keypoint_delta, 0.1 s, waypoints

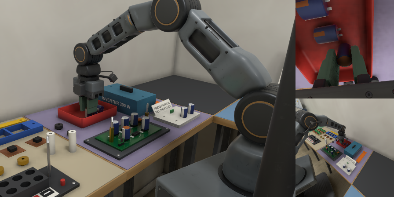R -180 333 856, 0 100 1, 81 1 -59, 23. Base. Camera 378, 2 32 95, 100 -7 0

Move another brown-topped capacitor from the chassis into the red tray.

R500500500492499506508499493 B500500500
